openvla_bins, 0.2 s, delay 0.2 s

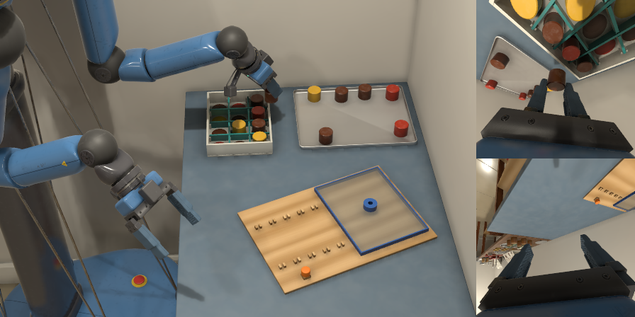R -117 146 1523, 66 74 11, 55 -58 60, 94. L 85 -182 2042, 44 41 80, -61 -52 60, 34. Base. Camera 1358, -4 -74 -68

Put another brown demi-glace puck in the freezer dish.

128 128 128 128 128 128 255 107 136 133 129 123 121 88 128 128 128
